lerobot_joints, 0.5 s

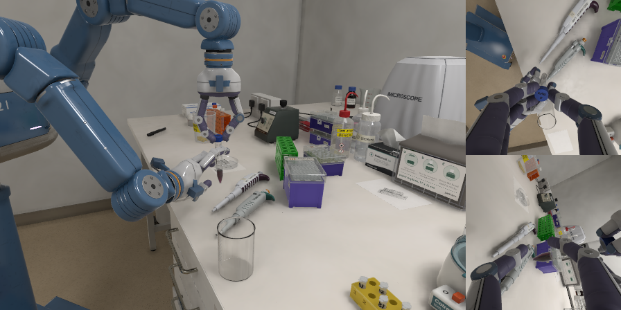R joints 115 -15 76 103 -74 -122, 631 117 1027, 11 98 -18, 35 13 93, 54, tips 0 -33 146, 12 14 147, -12 61 144. L joints 136 -12 58 9 -76 -147, 649 120 1119, -1 0 -100, 89 45 -1, 12, tips 0 15 145, 12 -14 146, -12 -15 146. Torso joints 740. Camera 919 -488 1311, -34 88 -34, 93 36 1
{"right_j1.pos": 115.4, "right_j2.pos": -15.4, "right_j3.pos": 76.0, "right_j4.pos": 103.4, "right_j5.pos": -74.2, "right_j6.pos": -121.9, "right_grip.pos": 43, "right_thumb_x.pos": 0.0, "right_thumb_y.pos": -33.2, "right_thumb_z.pos": 145.8, "right_index_x.pos": 11.5, "right_index_y.pos": 14.4, "right_index_z.pos": 146.5, "right_middle_x.pos": -11.5, "right_middle_y.pos": 61.1, "right_middle_z.pos": 143.7, "left_j1.pos": 135.9, "left_j2.pos": -11.7, "left_j3.pos": 58.5, "left_j4.pos": 8.5, "left_j5.pos": -76.3, "left_j6.pos": -147.1, "left_grip.pos": 10, "left_thumb_x.pos": 0.0, "left_thumb_y.pos": 14.7, "left_thumb_z.pos": 145.0, "left_index_x.pos": 11.5, "left_index_y.pos": -14.0, "left_index_z.pos": 146.3, "left_middle_x.pos": -11.5, "left_middle_y.pos": -14.8, "left_middle_z.pos": 146.0, "t1.pos": 740.2}

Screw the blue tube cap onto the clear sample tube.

{"right_j1.pos": 115.4, "right_j2.pos": -15.4, "right_j3.pos": 76.0, "right_j4.pos": 103.4, "right_j5.pos": -74.2, "right_j6.pos": -122.0, "right_grip.pos": 40, "right_thumb_x.pos": 0.0, "right_thumb_y.pos": -32.7, "right_thumb_z.pos": 145.9, "right_index_x.pos": 11.5, "right_index_y.pos": 14.9, "right_index_z.pos": 147.3, "right_middle_x.pos": -11.5, "right_middle_y.pos": 52.8, "right_middle_z.pos": 146.3, "left_j1.pos": 135.9, "left_j2.pos": -11.7, "left_j3.pos": 58.4, "left_j4.pos": 8.5, "left_j5.pos": -76.3, "left_j6.pos": -147.1, "left_grip.pos": 0, "left_thumb_x.pos": 0.0, "left_thumb_y.pos": 1.8, "left_thumb_z.pos": 139.6, "left_index_x.pos": 11.5, "left_index_y.pos": -2.5, "left_index_z.pos": 141.7, "left_middle_x.pos": -11.5, "left_middle_y.pos": -4.8, "left_middle_z.pos": 142.3, "t1.pos": 740.2}
